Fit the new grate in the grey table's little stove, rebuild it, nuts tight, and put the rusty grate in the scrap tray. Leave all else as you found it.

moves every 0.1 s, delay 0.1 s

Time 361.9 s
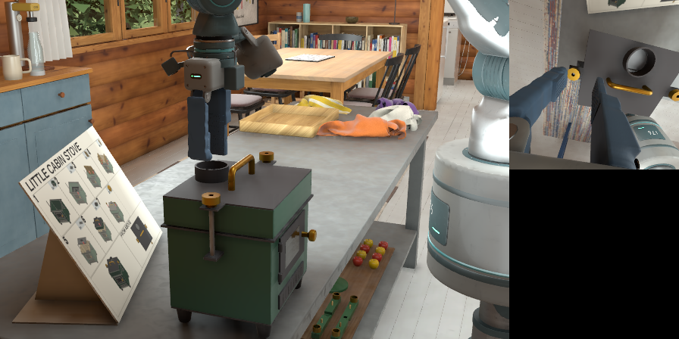C517 R485571500499600500532500595044e568473537

R496511485500462500500
R498520492500477501500
R500525497499490501500
R502521501
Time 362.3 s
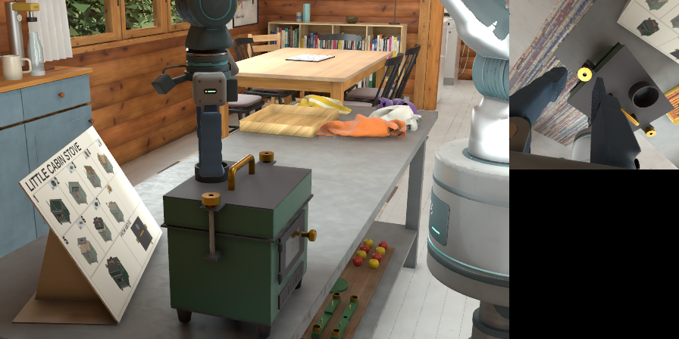C517 R483576494499600501486499599044e564478533

R501512502
R501504501
hold
hold
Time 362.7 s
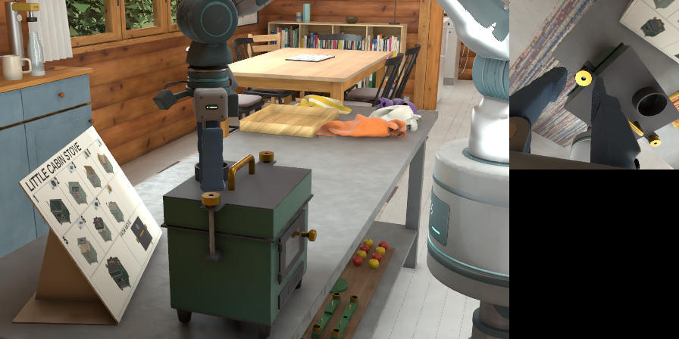C517 R483581494499600500485500599044e563480533

hold
R501511500
R501521499
R502522498
R502512497500500500460
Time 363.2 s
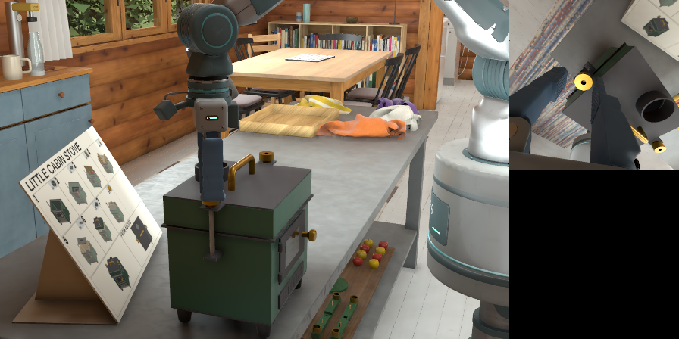C517 R483586494499600500486500599044e562481532

R502504498500500501460
R501501500500500501460
R501501501500500500466
hold
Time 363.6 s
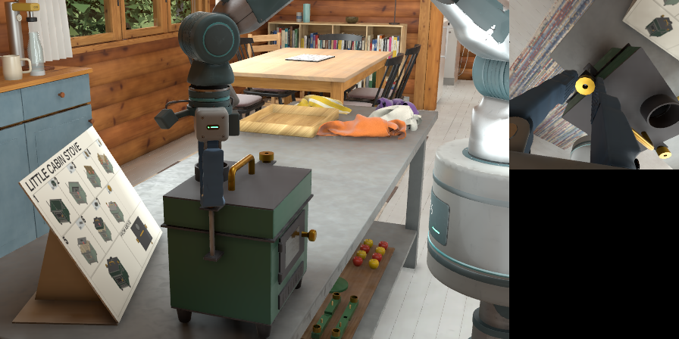C517 R483588493498600500486500599028e561483531

hold
R501501501499503500500
R504501501499522500500
R506501500500543500500
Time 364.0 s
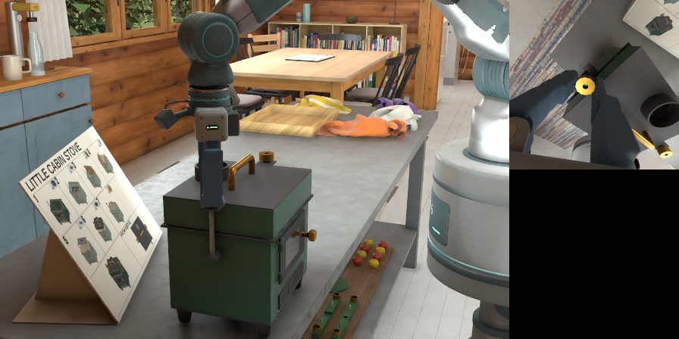C517 R483588493499600500489500599028e561483531

R508500500500555500500
R508500498499557500500
R507500497499558500500
R507500496499558499500
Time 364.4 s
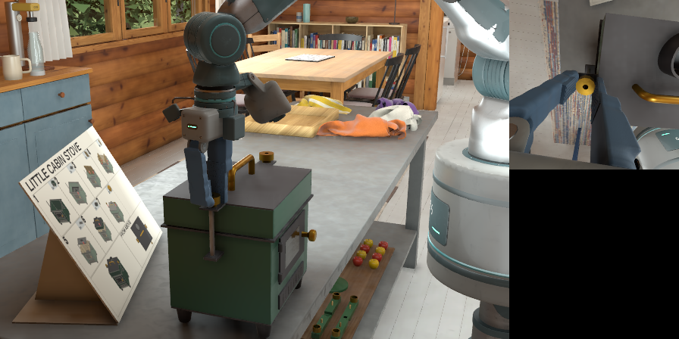C517 R485588492498600501560501580027e562481531

R505500495499557500500
R504500495498557500500
R503500494498558500500
R501500494498558500500
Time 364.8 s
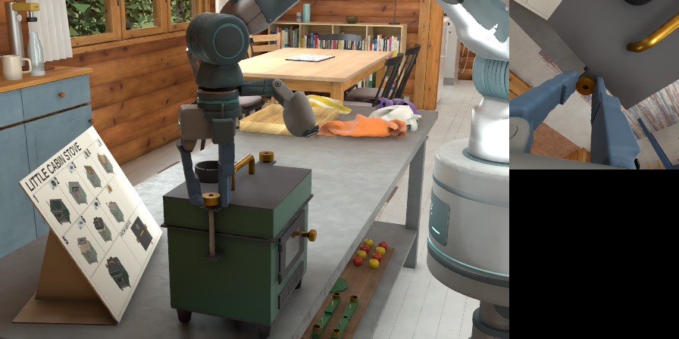C517 R487588490499600501599501512027e563481529

R500500494499557500500
R499500495499557501500
R497500495499558501500
R496500496499558501500
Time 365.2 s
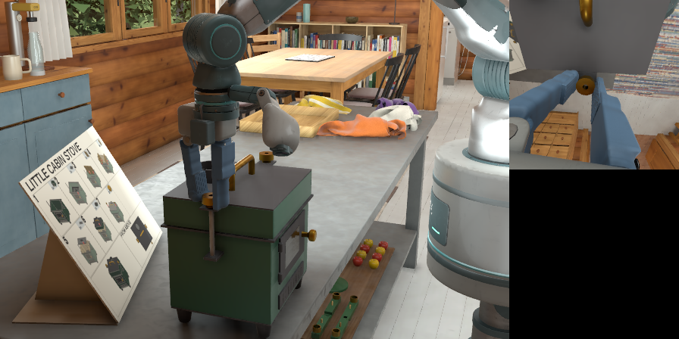C517 R486588487500600501577501436027e562483528

R495500497499558501500
R495500498499554501500
R497500500499535501500
R499500500499515501500
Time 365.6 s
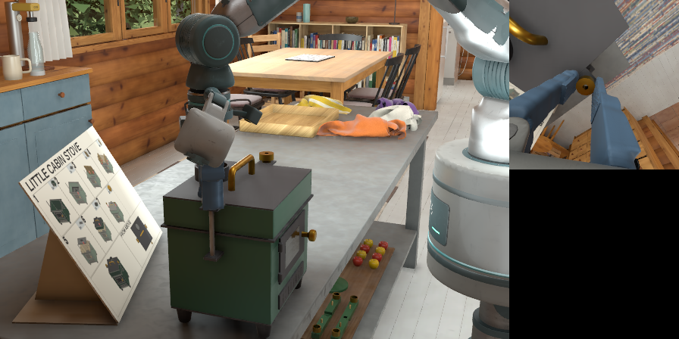C517 R484588486500600500512500401027e561485527

hold
hold
R498500501500523501500
R496500501500545501500
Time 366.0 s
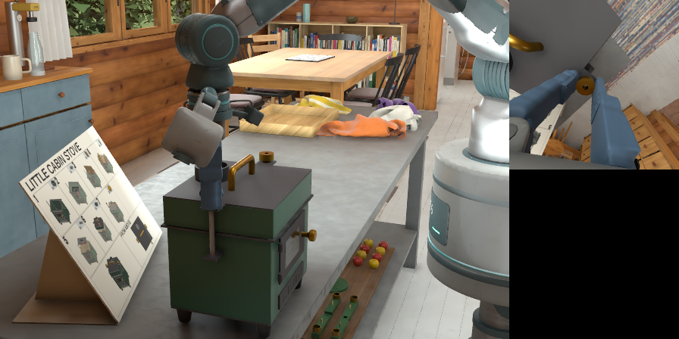C517 R484588486500600500505500400027e561485527

R494500503500557501500
R495501504500554500500
R498501504500536500500
hold
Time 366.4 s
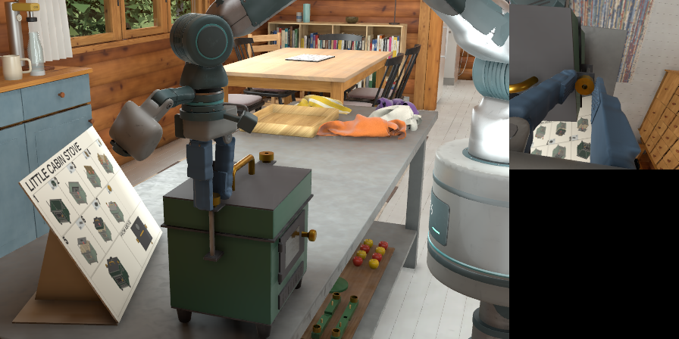C517 R481588486500600500438500422029e559486528

hold
hold
R502500501500500500500
R501500501500504500500
R500500503500522500500
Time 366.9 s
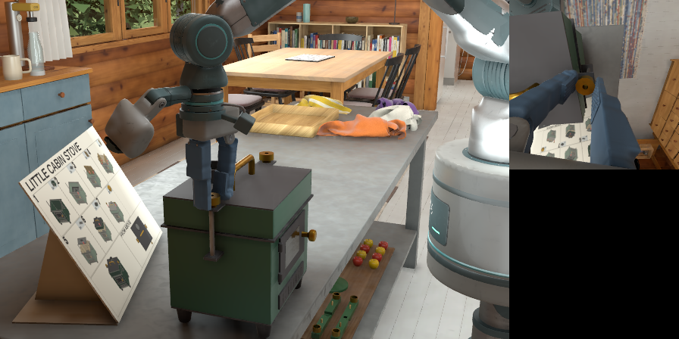C517 R481588487499600500434499425028e559486528

R498500505500542500500
R498500507500553500500
R499501509500554500500
R501501507500536500500
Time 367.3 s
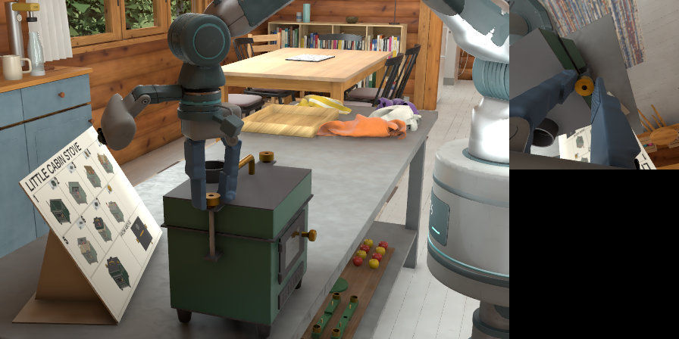C517 R480588487499600500407499463030e559487528

R502500504500516500500
hold
hold
hold
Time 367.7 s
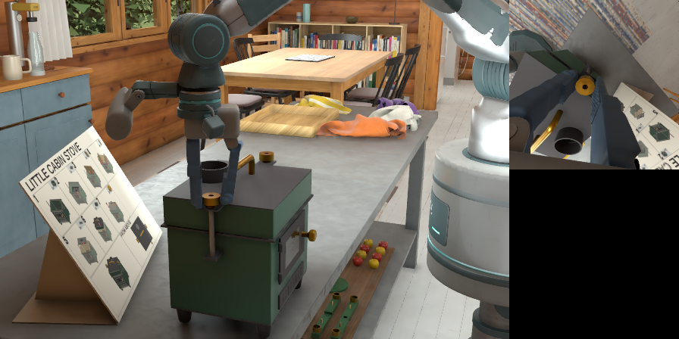C517 R480588489499600499400499495028e559486529

hold
hold
R502500501
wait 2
R503500504500521500500
R504500506500543500500
R505500508500556500500
R507500508500555499500
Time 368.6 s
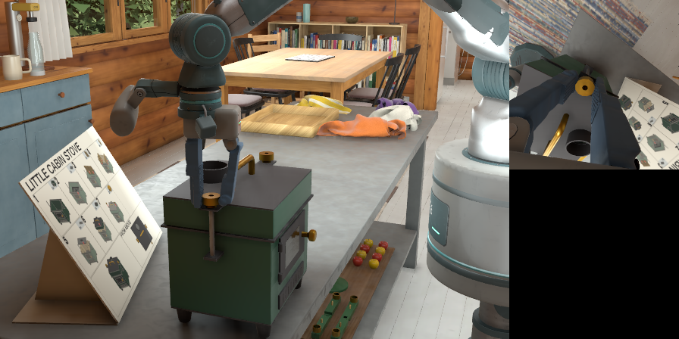C517 R480588490498600499402498520029e559485529

R507500505500537499500
hold
hold
hold
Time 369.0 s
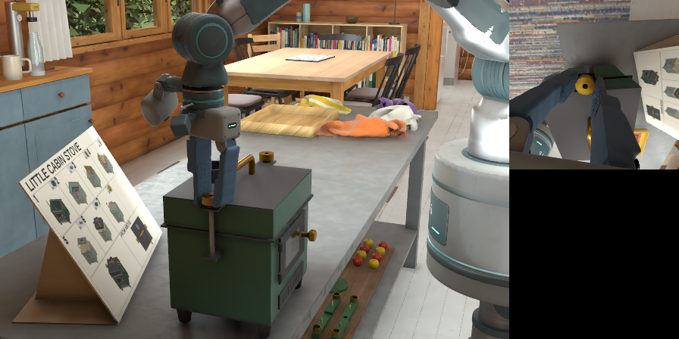C517 R481588492498600500425499566028e560484530

R502500500500500500516
hold
hold
hold
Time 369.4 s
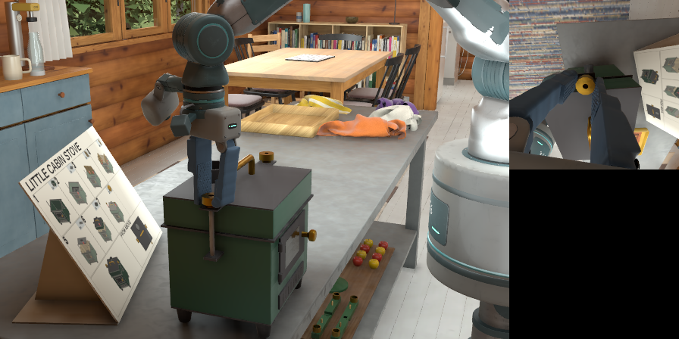C517 R481588492498600500425499566036e560484530

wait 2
R503498500
R501490501
R501478503499499500500
R507458506499493500500
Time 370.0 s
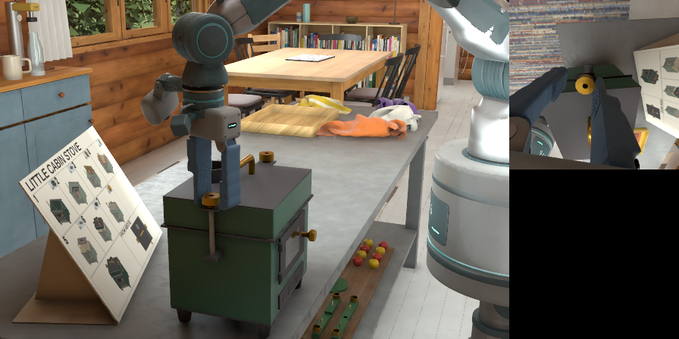C517 R481588492499600500425499566044e560484530

R517445511500483500500
R534437519500468500500
R548439525500455500500
R551453526500453500500
